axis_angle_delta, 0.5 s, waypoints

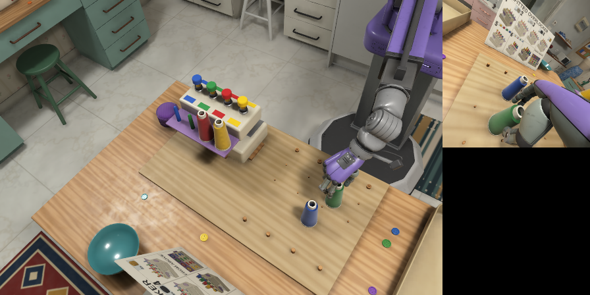R 707 118 102, 0 0 -100, 92 -40 0, 49, tips 15 16 122, 24 79 123, 7 79 123, -9 31 78, -19 32 70. Base. Camera 1230 266 1037, -37 -45 -81, -65 75 -11

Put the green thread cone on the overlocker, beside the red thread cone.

position: 0.0 0.0 0.0; gripper: 3.7; thumb: 0.0 0.8 0.0; index: -0.1 0.0 0.0; middle: 0.0 -0.9 0.0; ring: 0.0 0.0 0.0; little: 0.0 0.0 0.0
base: 0.0 0.0 0.0
